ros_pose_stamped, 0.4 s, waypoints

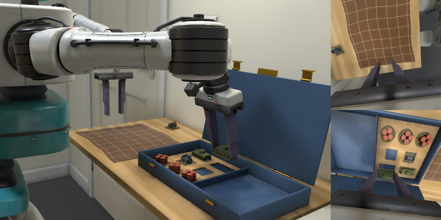R 490 -264 67, 25 2 -97, -8 100 0, 56. L 366 209 72, 0 0 -100, -100 -6 0, 44. Base. Camera -64 -913 364, 48 84 -23, 87 -49 3
right_pose: {position: {x: 0.4904, y: -0.2636, z: 0.0665}, orientation: {x: -0.039, y: 0.991, z: 0.003, w: 0.127}}
right_gripper: {position: 0.0562}
left_pose: {position: {x: 0.3663, y: 0.2085, z: 0.0717}, orientation: {x: 0.726, y: -0.687, z: 0.001, w: 0.000}}
left_gripper: {position: 0.0436}
base: {forward: 0.0000, left: 0.0000, turn_left: 0.000}

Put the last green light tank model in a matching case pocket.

right_pose: {position: {x: 0.4897, y: -0.2623, z: 0.0616}, orientation: {x: -0.039, y: 0.991, z: 0.004, w: 0.127}}
right_gripper: {position: 0.0466}
left_pose: {position: {x: 0.3662, y: 0.2085, z: 0.0716}, orientation: {x: 0.726, y: -0.687, z: 0.001, w: 0.000}}
base: {forward: 0.0001, left: -0.0001, turn_left: 0.000}
